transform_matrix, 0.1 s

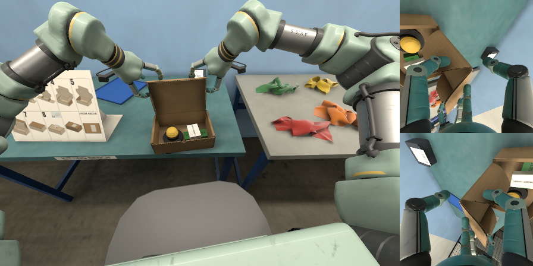R 605 -102 240, 56 32 -77, -72 64 -27, 72, tips 0 -43 147, 38 22 147, -39 20 147. L 607 110 239, 56 -32 -77, 73 64 26, 72, tips 0 43 147, 38 -21 146, -40 -20 146. Base. Head -8 48. Camera 103 -11 490, 66 -10 -75, -14 -99 0
right matrix: -0.404 -0.723 0.561 0.605 -0.702 0.638 0.316 -0.102 -0.586 -0.266 -0.765 0.240; gripper: 0.072; thumb: 0.000 -0.043 0.147; index: 0.038 0.022 0.147; middle: -0.039 0.020 0.147
left matrix: -0.404 0.726 0.557 0.607 0.705 0.635 -0.317 0.110 -0.583 0.264 -0.768 0.239; gripper: 0.072; thumb: 0.000 0.043 0.147; index: 0.038 -0.021 0.146; middle: -0.040 -0.020 0.146
base: 0.000 0.000 0.000
head: -0.144 0.838

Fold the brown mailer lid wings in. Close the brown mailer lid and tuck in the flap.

right matrix: -0.177 -0.749 0.639 0.556 -0.718 0.542 0.436 -0.099 -0.673 -0.381 -0.634 0.226; gripper: 0.071; index: 0.037 0.024 0.147; middle: -0.037 0.023 0.147
left matrix: -0.175 0.750 0.638 0.558 0.719 0.540 -0.438 0.108 -0.673 0.382 -0.633 0.225; gripper: 0.071; index: 0.036 -0.025 0.147; middle: -0.037 -0.023 0.147
